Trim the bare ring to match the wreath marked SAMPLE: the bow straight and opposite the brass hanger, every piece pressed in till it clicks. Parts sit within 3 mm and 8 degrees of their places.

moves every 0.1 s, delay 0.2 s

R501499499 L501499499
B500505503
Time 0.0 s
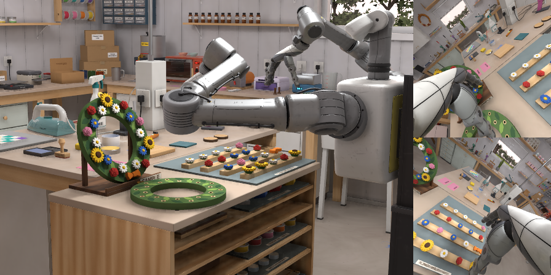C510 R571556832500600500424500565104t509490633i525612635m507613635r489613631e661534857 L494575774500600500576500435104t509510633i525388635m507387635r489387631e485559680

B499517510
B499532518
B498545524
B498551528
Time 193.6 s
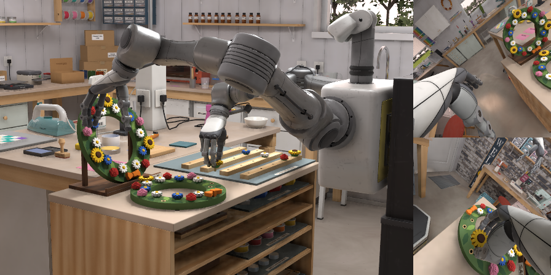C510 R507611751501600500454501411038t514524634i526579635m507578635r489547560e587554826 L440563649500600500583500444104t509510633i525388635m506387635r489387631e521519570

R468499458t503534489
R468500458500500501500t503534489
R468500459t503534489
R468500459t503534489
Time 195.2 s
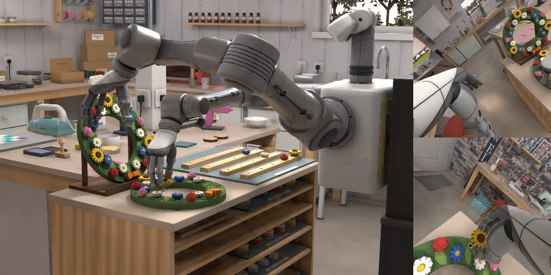C510 R470614705500600500454500411038t514524634i526579635m507578635r489547560e546558786 L440563649500600500583500444104t509510633i525388635m506387635r489387631e521519569

Rt502534489
Rt502534489
R501501500t502534489
R501508501t502534489
R501513502t502534489
R501514502t502534489
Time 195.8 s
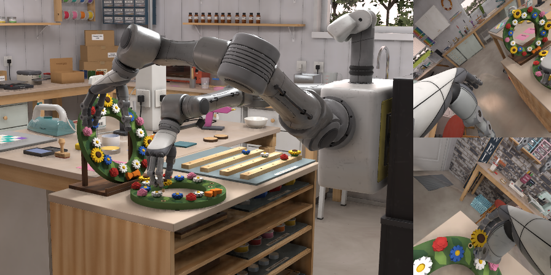C510 R470615705500600500454500411038t514524634i526579635m507578635r489547560e546558786 L440563649500600500583500444104t509510633i525388635m506387635r489387631e521519570

R502512501t502534489
R502511500t502534489
R502510500t502534489
R501511500t502534489
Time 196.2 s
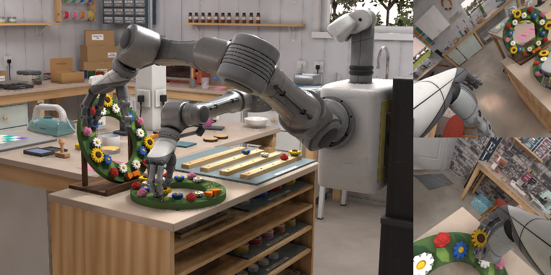C510 R470621706500600500454500411038t514524634i526579635m507578635r489547560e546562786 L440563649500600500583500444104t509510633i525388635m506387635r489387631e521519570

R501511500t502534489
R502511501t502534489
R502512501t502534489m499484495
R502512501t503534488i498483496
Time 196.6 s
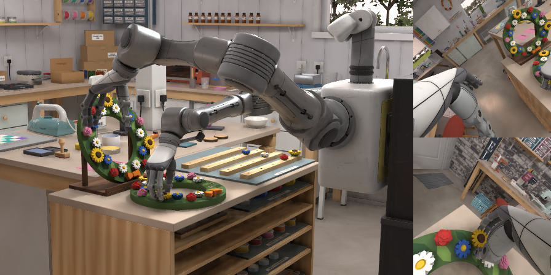C510 R470625706499600500454500411037t514524634i526578635m507577634r489547560e546565785 L440563649500600500583500444104t509510633i525388635m506387635r489387631e521519570

Rt503534488
Rt503534489
Rt503534489
R502509501t502521495i498489498m499490497
